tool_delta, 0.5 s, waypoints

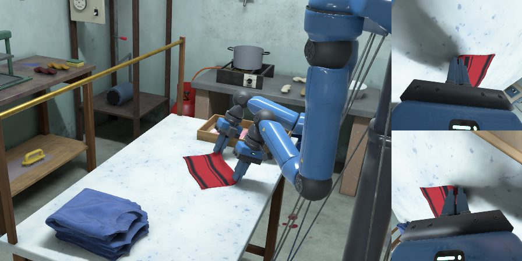R 123 735 1537, -36 93 -11, 90 38 23, 8. L 179 734 1326, -34 94 -7, -90 -35 -26, 2. Base. Camera 759, 2 39 92, 100 -5 0

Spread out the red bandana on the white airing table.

R500512496483500501518 L500487496517499500524 B500500500
